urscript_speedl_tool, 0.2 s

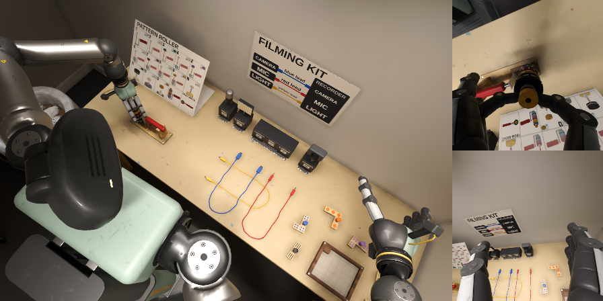R 406 617 147, 39 39 83, 85 20 -49, 126, tips 0 -75 145, 23 74 147, 0 74 147, -23 74 147. L -367 1053 672, 0 100 0, -52 0 85, 24, tips 0 23 128, 23 -84 142, 0 -19 130, -23 -85 142. Base. Camera 1217, 4 92 39, 100 -4 0

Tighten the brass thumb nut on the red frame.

speedl(in_tool([0.000, 0.000, 0.000, 0.00, 0.00, 0.00]), a=5) # right
rq_move(0) # right
set_thumb([0.000, 0.000, 0.000]) # right
set_index([0.000, 0.000, 0.000]) # right
set_middle([0.000, 0.000, 0.000]) # right
set_ring([0.000, 0.000, 0.000]) # right
speedl(in_tool([0.002, 0.003, 0.004, 0.01, 0.00, 2.13]), a=5) # left
rq_move(236) # left
set_thumb([0.000, 0.000, 0.000]) # left
set_index([0.000, 0.009, 0.003]) # left
set_middle([0.000, 0.000, 0.000]) # left
set_ring([0.000, 0.014, 0.005]) # left
set_base([0.000, 0.000, 0.00])
